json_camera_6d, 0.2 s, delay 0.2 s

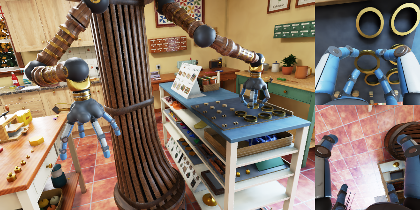R -250 146 719, 9 94 33, 73 -28 62, 195, tips 0 -110 179, 109 0 179, 0 109 179, -109 0 179. L 625 -6 1213, 9 94 33, 81 12 -58, 67, tips 0 43 178, 44 0 178, 0 -44 179, -43 0 179. Base. Camera 505, -9 -94 -33
{"right": {"position": [-0.250, 0.146, 0.719], "rotation": [-0.679, -0.187, 0.710, 0.729, -0.284, 0.622], "gripper": 0.195, "thumb": [0.000, -0.110, 0.179], "index": [0.109, 0.000, 0.179], "middle": [0.000, 0.109, 0.179], "ring": [-0.109, 0.000, 0.179]}, "left": {"position": [0.625, -0.006, 1.213], "rotation": [0.585, -0.315, 0.747, 0.806, 0.123, -0.579], "gripper": 0.067, "thumb": [0.000, 0.043, 0.178], "index": [0.044, 0.000, 0.178], "middle": [0.000, -0.044, 0.179], "ring": [-0.043, 0.000, 0.179]}, "base": [0.000, 0.000, 0.000]}

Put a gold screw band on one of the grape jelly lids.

{"right": {"position": [-0.250, 0.146, 0.719], "rotation": [-0.679, -0.186, 0.710, 0.729, -0.283, 0.623], "gripper": 0.195, "thumb": [0.000, -0.110, 0.179], "index": [0.109, 0.000, 0.179], "middle": [0.000, 0.109, 0.179], "ring": [-0.109, 0.000, 0.179]}, "left": {"position": [0.608, -0.065, 1.299], "rotation": [0.582, -0.314, 0.750, 0.809, 0.128, -0.574], "gripper": 0.052, "thumb": [0.000, 0.035, 0.176], "index": [0.033, 0.000, 0.175], "middle": [0.000, -0.032, 0.175], "ring": [-0.032, 0.000, 0.175]}, "base": [0.000, 0.000, 0.000]}
